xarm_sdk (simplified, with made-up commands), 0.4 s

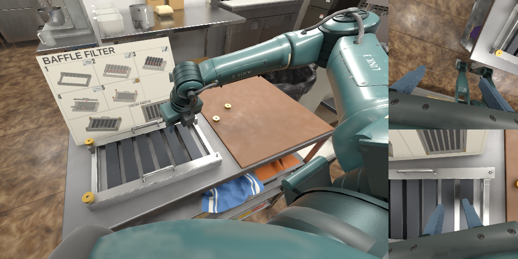R 468 -191 98, 34 3 -94, 8 -100 0, 38. L 337 277 239, 0 1 -100, 0 -100 -1, 110. Base. Head -30 46. Camera 99 -40 490, 60 -35 -72, -50 -87 0
right.set_servo_cartesian([467.6, -190.8, 98.2, -179.8, -20.1, 4.6])
right.set_gripper_position(291)
left.set_servo_cartesian([336.7, 277.5, 238.8, -179.6, -0.1, 0.0])
left.set_gripper_position(850)
base.move(0.0, 0.0, 0.0)
head.move(-30.1, 46.0)

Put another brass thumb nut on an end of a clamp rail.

right.set_servo_cartesian([492.9, -287.4, 98.3, -180.0, -20.5, 3.1])
left.set_servo_cartesian([336.6, 277.4, 238.9, -179.6, -0.1, 0.0])
